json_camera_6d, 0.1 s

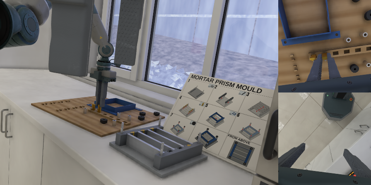R -31 -35 230, -13 97 19, 21 -16 96, 128. L -186 54 1181, -12 97 19, 79 21 -58, 17. Base. Camera 361, 13 -97 -19
{"right": {"position": [-0.031, -0.035, 0.230], "rotation": [-0.968, -0.166, 0.186, 0.213, -0.157, 0.964], "gripper": 0.128}, "left": {"position": [-0.186, 0.054, 1.181], "rotation": [0.604, -0.081, 0.793, 0.787, 0.213, -0.579], "gripper": 0.017}, "base": [0.000, 0.000, 0.000]}

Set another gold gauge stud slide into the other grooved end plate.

{"right": {"position": [-0.032, -0.035, 0.230], "rotation": [-0.969, -0.165, 0.187, 0.213, -0.159, 0.964], "gripper": 0.128}, "left": {"position": [-0.171, 0.017, 1.162], "rotation": [0.664, -0.062, 0.745, 0.737, 0.219, -0.639], "gripper": 0.000}, "base": [0.000, 0.000, 0.000]}
